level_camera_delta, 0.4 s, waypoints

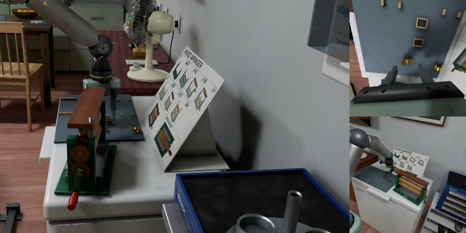R -203 500 1282, 4 100 -7, 92 -1 40, 56. Base. Camera 563, 2 36 93, 100 -6 0

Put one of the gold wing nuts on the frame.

R503540498500501501500 B500500500
